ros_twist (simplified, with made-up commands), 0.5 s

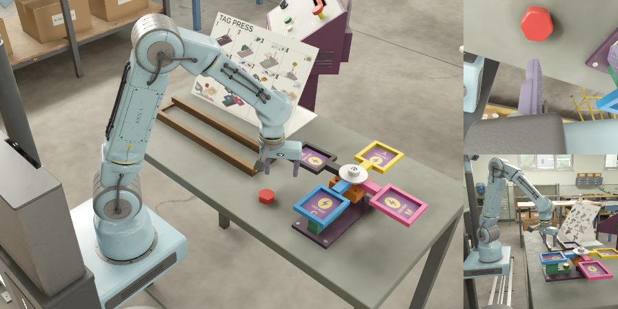R 397 -207 108, 1 0 -100, 59 -80 0, 61. Base. Camera -394 -836 952, 56 55 -62, 70 -72 0

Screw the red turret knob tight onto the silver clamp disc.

twist: {linear: {x: -0.042, y: 0.044, z: -0.111}, angular: {x: 0.01, y: 0.01, z: 0.34}}
gripper: {position: 0.061}
cmd_vel: {linear: {x: 0.000, y: 0.000}, angular: {z: 0.000}}
